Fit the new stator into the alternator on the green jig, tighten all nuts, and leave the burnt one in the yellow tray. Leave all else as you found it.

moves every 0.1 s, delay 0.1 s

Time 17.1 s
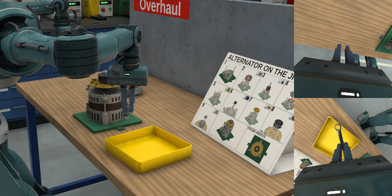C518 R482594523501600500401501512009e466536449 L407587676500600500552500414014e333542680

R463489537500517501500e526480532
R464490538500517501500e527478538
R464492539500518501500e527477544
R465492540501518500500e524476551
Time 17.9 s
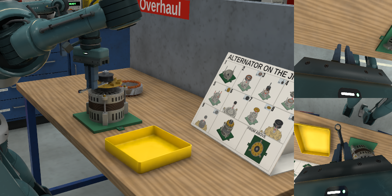C518 R452587557500600499419501558009e484516491 L407587676500600500552500414014e333542680

R469498545501517500500e500485565
R470500545501517500500e494488563
R471501546501517500500e490490561
R472504546501517500500e486494559
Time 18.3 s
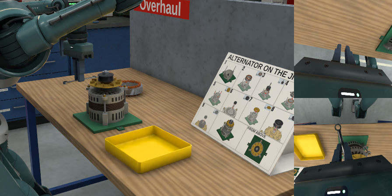C518 R439587576500600499436501577009e482510518 L407587676500600500552500414014e333542681

R472507546501517500500e483498556
R474512545501517501500e480502553
R476518544501517501500e479508550
R480523536501516500500
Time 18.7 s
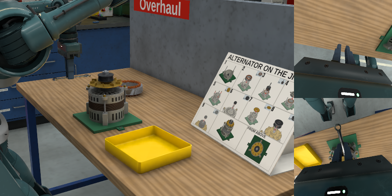C518 R427592595500600499456500590009e475511542 L407587676500600500552500414014e333542681

R486526525501513500500
R493524515501510500500
R498517507500507500500
R500510502
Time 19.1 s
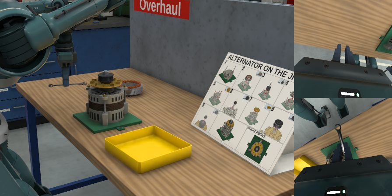C518 R423602602500600500471500596009e470516551 L407587676500600500552500414014e333542680

hold
hold
hold
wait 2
R500500502
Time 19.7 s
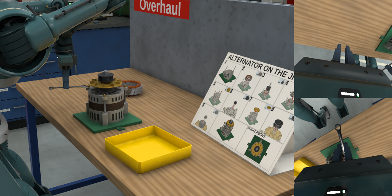C518 R423603602500600500471500596009e470516552 L407587676500600500552500414014e333542680

R500501504
R502501505
R505501504
R506501503
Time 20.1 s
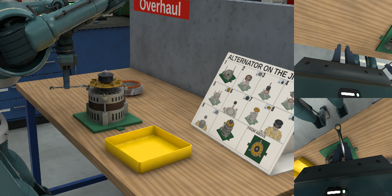C518 R424603604500600500471500596009e470517552 L407587676500600500552500414014e333542680

R506502503
R506501504
R505500503
hold
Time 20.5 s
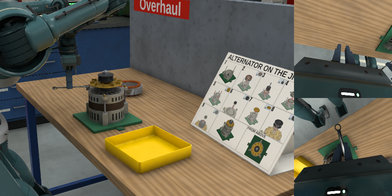C518 R426604605500600500471500596009e471518552 L407587676500600500552500414014e333542680

R501500500
hold
hold
R501500498500496500500
R502500495500492500500
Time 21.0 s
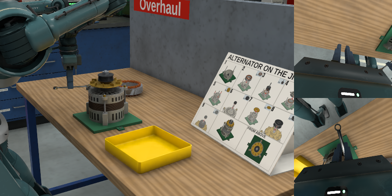C518 R426604605500600500469500595009e471518552 L407587676500600500552500414014e333542680

R503500493500488500500
R504500491500485500500
R506500490500482500500
R507500490500481500500
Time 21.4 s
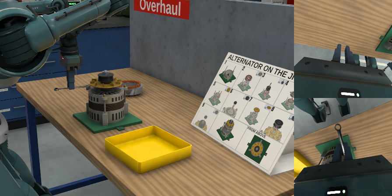C518 R428604602500600500451500587009e473518549 L407587676500600500552500414014e333542680

R507500490500481500500
R507500491500482500500
R508500491499482500500
R507500492499483500500
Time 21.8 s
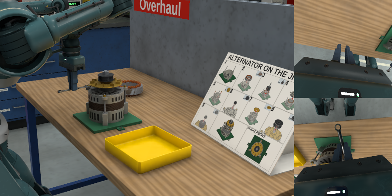C518 R431604598500600500429500571009e476519545 L407587676500600500552500414014e333542680

R503500495500493500500
R497500497500503500500
R495499496
R495498493
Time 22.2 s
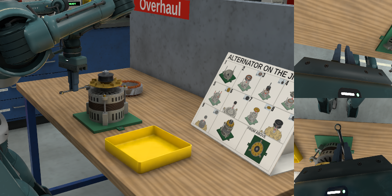C518 R431603596500600500427500568009e477519544 L407587676500600500552500414014e333542680

R496497492
R496496492
R497489493500498500500
R500480492500496500500
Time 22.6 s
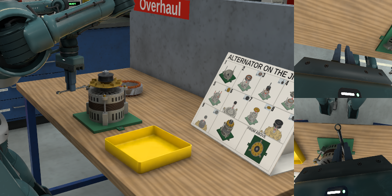C518 R429601593500600500426500567009e477517542 L407587676500600500552500414014e333542680

R504470484499493500500
R507464475500491500500
R512465466500489500500
R517471460500489500500
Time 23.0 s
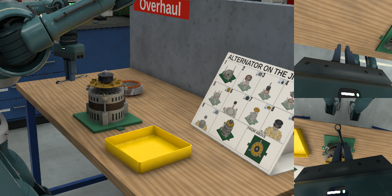C518 R432587583500600501418500558009e480511528 L407587676500600500552500414014e333542680

R524479458499489500500e510495443
R530488459499489500500e508502441
R535500464499489500500
R538513469499489500500
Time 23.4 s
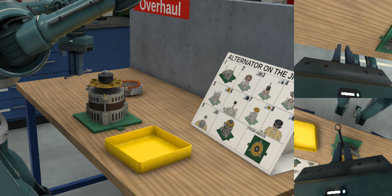C518 R444582566500600500410500543009e484512503 L407587676500600500552500414014e333542680

R535528476499489500500
R528538484500489500500
R518538491500490500500
R509533496500493499500
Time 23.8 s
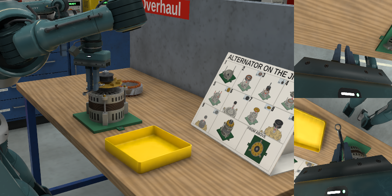C518 R456595559499600500404499529009e487524491 L407587676500600500552500414014e333542680

R504524499500495499500
R501515500e502505502
R500506500500499500500e501500500
Re500498501
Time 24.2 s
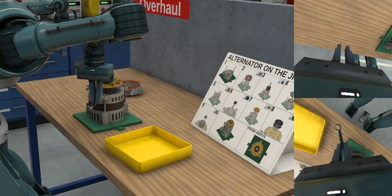C518 R457603558500600499403500524009e488527492 L407587676500600500552500414014e333542681

hold
R500500501
hold
R500500500
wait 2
R502500504
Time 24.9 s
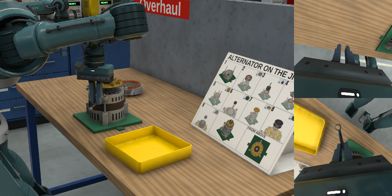C518 R457603558500600499403500524009e488527493 L407587676500600500552500414014e333542681

R503500508
R502501509
R500501508
R500501507501500500500
